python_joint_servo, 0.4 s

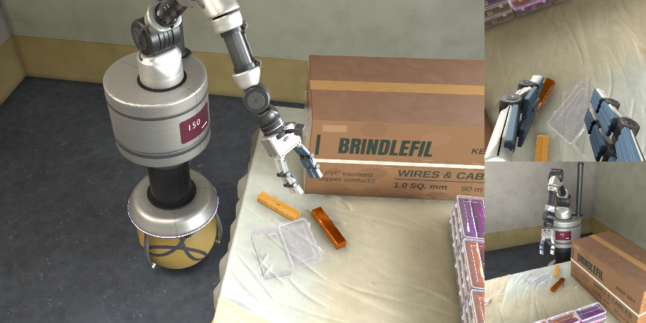R joints 14 38 110 129 9 55, 629 -113 254, 62 -2 -78, -22 -96 -15, 62. Torso joints 32. Camera 1071 -1025 1247, -42 60 -68, 82 57 -1
arm.servo_j([0.240, 0.664, 1.917, 2.258, 0.164, 0.956])
arm.gripper.move(0.062)
torso.move(0.032)

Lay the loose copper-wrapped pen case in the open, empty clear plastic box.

arm.servo_j([0.064, 0.965, 1.491, 2.508, -0.232, 0.946])
